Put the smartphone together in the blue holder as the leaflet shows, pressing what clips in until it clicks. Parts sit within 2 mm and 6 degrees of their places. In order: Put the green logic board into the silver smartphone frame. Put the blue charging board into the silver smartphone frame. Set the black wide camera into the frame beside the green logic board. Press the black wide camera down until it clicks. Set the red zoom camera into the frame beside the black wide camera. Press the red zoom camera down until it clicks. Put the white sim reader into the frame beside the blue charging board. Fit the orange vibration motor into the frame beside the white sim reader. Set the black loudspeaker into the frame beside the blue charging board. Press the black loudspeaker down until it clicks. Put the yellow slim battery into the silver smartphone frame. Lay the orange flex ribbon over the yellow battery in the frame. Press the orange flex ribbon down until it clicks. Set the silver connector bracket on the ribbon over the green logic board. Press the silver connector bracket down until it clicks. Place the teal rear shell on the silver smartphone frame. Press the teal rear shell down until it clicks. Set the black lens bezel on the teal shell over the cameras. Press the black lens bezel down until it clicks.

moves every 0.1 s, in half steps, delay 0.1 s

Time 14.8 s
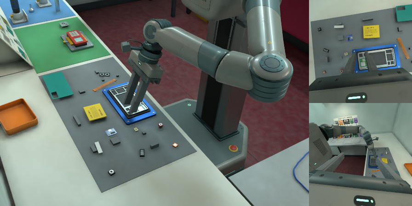C540 R465606546563537432423527443128e438649641 L487680454469594483450500587034e578620419

L428500402500498500500
L438510415
L451518433
L470518458
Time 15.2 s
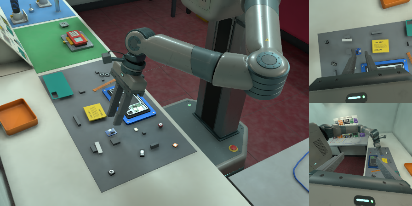C540 R464606546563537432423527443128e438649641 L476682440470594483450499586034e575619420

L485516480
L496508495
hold
hold
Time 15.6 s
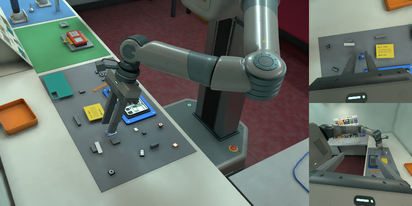C540 R465606546563537432423527443128e438649641 L474684437469594483450499586034e575620420

hold
L500516500
L500530500
L501534502
